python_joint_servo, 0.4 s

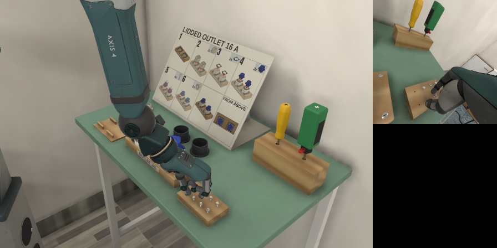R joints 106 71 101 -31 11, -71 -521 46, 11 -6 -99, -43 -90 1, 8, tips 15 31 124, 16 63 126, 7 44 75. Torso joints 838. Base. Camera -639 -424 608, 84 -11 -54, -13 -99 1
arm.servo_j([1.858, 1.239, 1.771, -0.534, 0.199])
arm.gripper.move(0.008)
arm.move_thumb(0.015, 0.031, 0.124)
arm.move_index(0.016, 0.063, 0.126)
arm.move_middle(0.007, 0.044, 0.075)
torso.move(0.838)
base.move(0.000, 0.000, 0.000)

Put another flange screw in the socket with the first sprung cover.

arm.servo_j([1.858, 1.259, 1.760, -0.541, 0.197])
arm.move_thumb(0.016, 0.031, 0.124)
arm.move_index(0.016, 0.062, 0.126)
arm.move_middle(0.007, 0.044, 0.074)
